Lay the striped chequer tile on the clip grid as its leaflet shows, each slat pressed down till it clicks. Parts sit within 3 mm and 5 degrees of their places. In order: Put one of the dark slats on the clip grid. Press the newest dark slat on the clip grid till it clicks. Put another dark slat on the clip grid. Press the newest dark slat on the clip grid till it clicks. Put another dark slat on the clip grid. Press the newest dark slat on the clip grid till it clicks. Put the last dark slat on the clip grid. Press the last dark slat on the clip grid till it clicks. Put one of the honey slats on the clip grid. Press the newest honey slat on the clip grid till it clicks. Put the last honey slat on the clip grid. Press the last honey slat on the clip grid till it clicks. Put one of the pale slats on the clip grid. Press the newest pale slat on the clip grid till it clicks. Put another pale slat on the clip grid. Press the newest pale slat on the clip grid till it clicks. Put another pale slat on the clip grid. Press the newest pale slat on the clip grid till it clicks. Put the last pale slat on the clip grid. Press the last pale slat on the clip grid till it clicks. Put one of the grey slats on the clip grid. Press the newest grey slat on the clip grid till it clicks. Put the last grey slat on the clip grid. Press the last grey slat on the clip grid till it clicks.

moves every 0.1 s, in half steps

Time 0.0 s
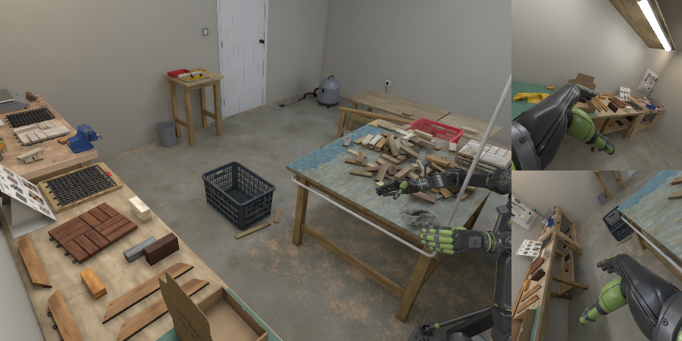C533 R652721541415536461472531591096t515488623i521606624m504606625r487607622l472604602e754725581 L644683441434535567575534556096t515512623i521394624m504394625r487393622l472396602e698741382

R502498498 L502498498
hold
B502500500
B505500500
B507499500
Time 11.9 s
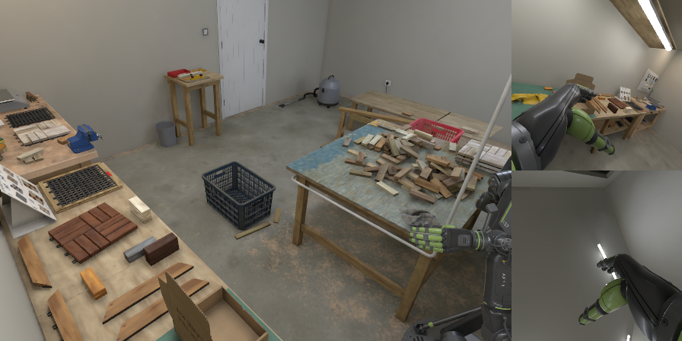C533 R813624583472407523586487550096t515488623i521606624m504606625r487607622l472604602e789745557 L637683443434535567575534556096t515512623i521394624m504394625r487393622l472396602e690740384

B503506501
B507513503
B511522505
B515530506
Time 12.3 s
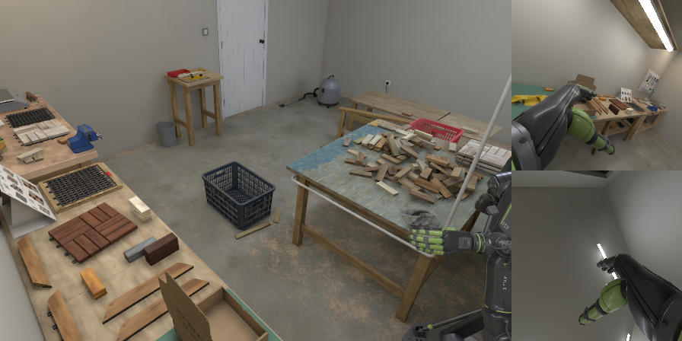C533 R810624580472407523585487550096t515488623i521606624m504606625r487607622l472604602e785745553 L635683438434535566575534557096t515512623i521394624m504394625r487393622l472396602e688741378

B518537508
B521543509
B524549510
B527553511
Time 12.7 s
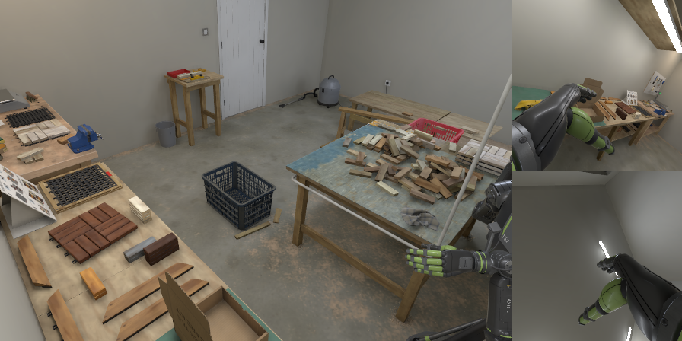C533 R795624563471407522584487552096t515488623i521606624m504606625r487607622l472604602e771745536 L623683417432535565573534559096t515512623i521394624m504394625r487393622l472396602e679741359

B529557512
B530560513
B531562513
B531563513
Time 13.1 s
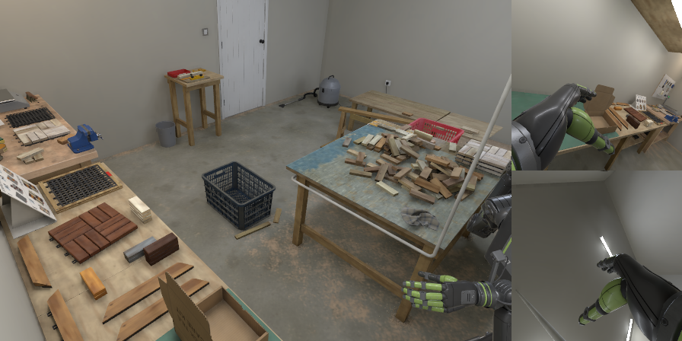C533 R775624541470407521582486556096t515488623i521606624m504606625r487607622l472604602e752745513 L609683388430535562571534562096t515512623i521394624m504394625r487393622l472396602e667741333

B531563513
B530562513
B529559513
B528555512
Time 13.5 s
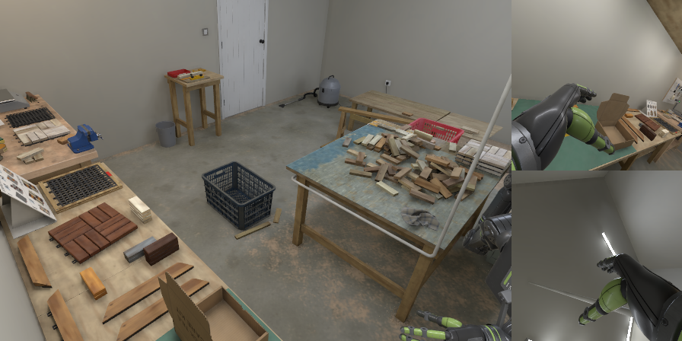C533 R755624516469407520580486559096t515488623i521606624m504606625r487607622l472604602e734745488 L595683357427535559569534564096t515512623i521394624m504394625r487393622l472396602e655740304

B526551511
B523546510
B519540508
B516533507
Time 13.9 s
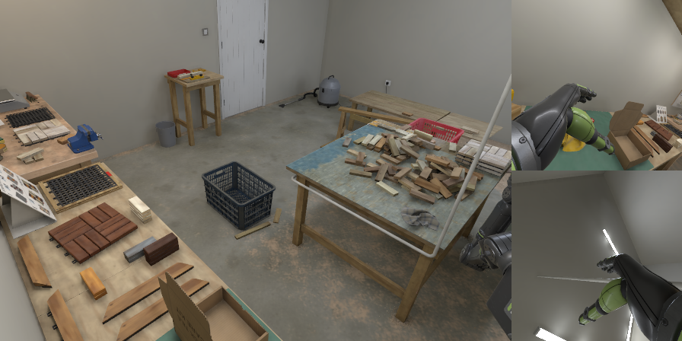C533 R740623496469407519578486561096t515488623i521606624m504606625r487607622l472604602e720745468 L585684333426535557567533566096t515512623i521394624m504394625r487393622l472396602e647740282

B513526505
B509518504
B505509502
hold
